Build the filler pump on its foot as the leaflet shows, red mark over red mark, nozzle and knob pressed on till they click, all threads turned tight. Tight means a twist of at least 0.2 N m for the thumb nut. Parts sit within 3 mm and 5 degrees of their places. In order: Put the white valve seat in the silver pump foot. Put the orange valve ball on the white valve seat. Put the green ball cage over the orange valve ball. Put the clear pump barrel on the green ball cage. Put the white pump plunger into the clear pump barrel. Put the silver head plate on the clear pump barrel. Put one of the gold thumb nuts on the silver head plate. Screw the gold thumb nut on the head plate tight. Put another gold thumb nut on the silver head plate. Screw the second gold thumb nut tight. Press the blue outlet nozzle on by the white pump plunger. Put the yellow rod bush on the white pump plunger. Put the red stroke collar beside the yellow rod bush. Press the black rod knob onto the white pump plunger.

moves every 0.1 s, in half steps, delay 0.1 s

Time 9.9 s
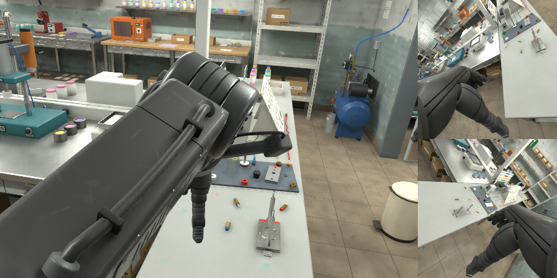C524 R601555378500600500471500596081t513490603i518589604m503590605r489590602l476588586e645547301 L497565342500600500529500404081t513510603i518411604m503410605r489410602l476412586e475543252

B502484514
B503476520
B504468525
B505461530
B506456536
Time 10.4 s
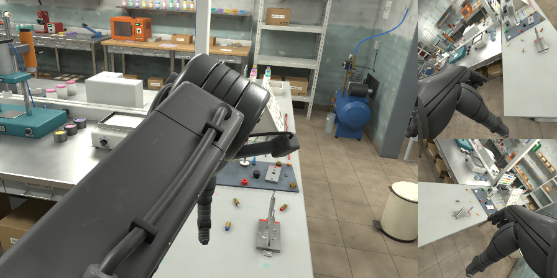C524 R601555383500600500466500594081t513490603i518589604m503590605r489590602l476588586e650547309 L499565341500600500534500406081t513510603i518411604m503410605r489410602l476412586e483543251

B507451541
B508446544
B509442547
B510439550
B510436553
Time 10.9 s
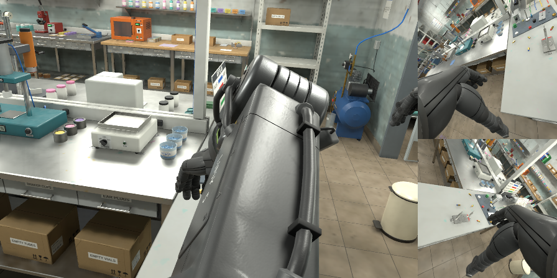C524 R602555397500600500454500589081t513490603i518589604m503590605r489590602l476588586e662547333 L507565342500600500547500411081t513510603i518411604m503410605r489410602l476412586e506543250

B511434555
B511433555
B511433555
B510433555
B510434554
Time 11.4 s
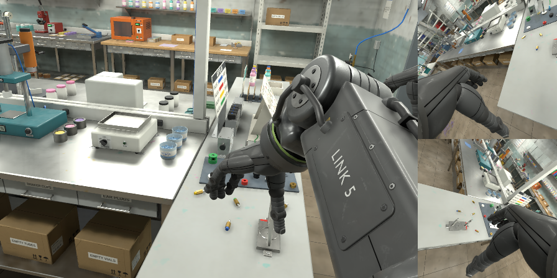C524 R600555420500600500435500576081t513490603i518589604m503590605r489590602l476588586e671547367 L519565345500600500565500424081t513510603i518411604m503410605r489410602l476412586e535543255

B510436552
B510440549
B509444547
B508448543
B507453539
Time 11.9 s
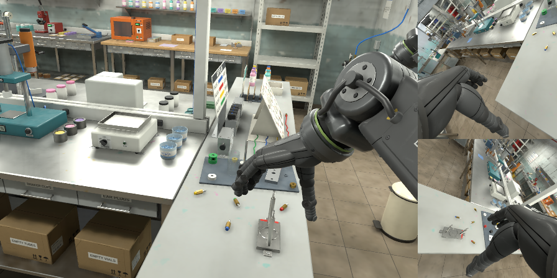C524 R594555439500600500422500563081t513490603i518589604m503590605r489590602l476588586e673547400 L529565350500600500578500437081t513510603i518411604m503410605r489410602l476412586e561543264

B506459534
B504465529
B503471523
B503478517
B502485512
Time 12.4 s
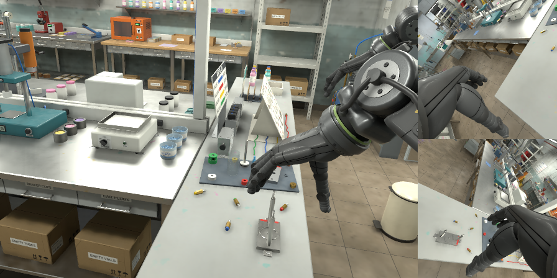C524 R588555449500600500415500553081t513490603i518589604m503590605r489590602l476588586e671547421 L534565354500600500585500447081t513510603i518411604m503410605r489410602l476412586e577543272

hold
B501496503
B502492505
B503483511
B505475516
